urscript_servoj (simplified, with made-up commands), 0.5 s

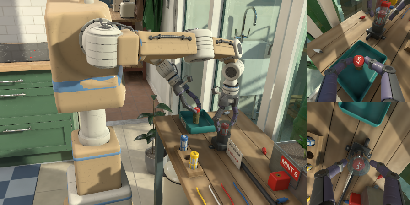R joints 88 -4 -118 35 -71 21 118, 501 -160 97, 0 0 -100, 97 26 0, 55, tips 0 -37 146, 0 35 146. L joints 44 27 -66 91 -32 -26 148, 470 35 79, 45 -60 -66, -80 -60 0, 24, tips 0 20 146, 0 -20 146. Torso joints 640. Base. Camera -77 -1015 671, 28 86 -44, 95 -30 2
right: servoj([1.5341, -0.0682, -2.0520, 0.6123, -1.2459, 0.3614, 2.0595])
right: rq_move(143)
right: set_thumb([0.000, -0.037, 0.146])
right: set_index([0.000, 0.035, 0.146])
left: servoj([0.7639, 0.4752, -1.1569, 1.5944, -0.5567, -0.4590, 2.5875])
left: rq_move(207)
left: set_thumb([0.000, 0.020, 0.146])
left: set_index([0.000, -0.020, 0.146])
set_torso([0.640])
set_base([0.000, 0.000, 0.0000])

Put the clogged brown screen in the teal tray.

right: servoj([1.5335, -0.0690, -2.0513, 0.6096, -1.2471, 0.3618, 2.0599])
right: rq_move(109)
right: set_thumb([0.000, -0.045, 0.146])
right: set_index([0.000, 0.045, 0.146])
left: servoj([0.7552, 0.4727, -1.1601, 1.5861, -0.5422, -0.4565, 2.5738])
left: rq_move(237)
left: set_thumb([0.000, 0.014, 0.144])
left: set_index([0.000, -0.010, 0.143])
set_base([0.000, 0.000, -0.0001])
